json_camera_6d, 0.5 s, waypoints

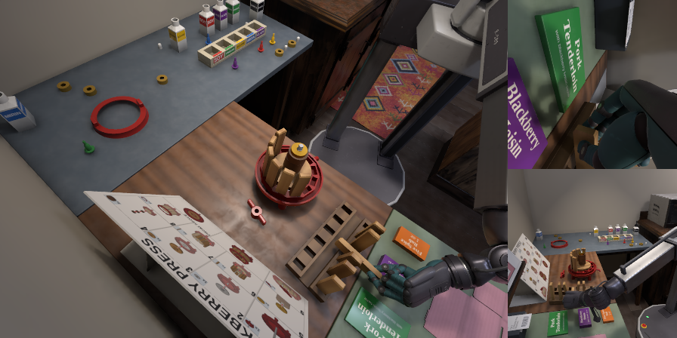R 284 245 573, -66 -10 74, -62 64 -47, 8, tips 16 37 121, 23 61 122, 6 58 123, -8 30 72, -16 30 63. Base. Camera 641, 10 -52 -85
{"arm": {"position": [0.284, 0.245, 0.573], "rotation": [0.424, 0.766, 0.484, -0.616, 0.635, -0.466], "gripper": 0.008, "thumb": [0.016, 0.037, 0.121], "index": [0.023, 0.061, 0.122], "middle": [0.006, 0.058, 0.123], "ring": [-0.008, 0.030, 0.072], "little": [-0.016, 0.030, 0.063]}, "base": [0.000, 0.000, 0.000]}

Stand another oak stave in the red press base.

{"arm": {"position": [0.277, 0.186, 0.509], "rotation": [0.630, 0.764, 0.138, -0.642, 0.613, -0.460], "gripper": 0.000, "thumb": [0.017, 0.056, 0.113], "index": [0.021, 0.051, 0.119], "middle": [0.005, 0.046, 0.117], "ring": [-0.008, 0.030, 0.072], "little": [-0.015, 0.030, 0.064]}, "base": [0.000, 0.000, 0.000]}
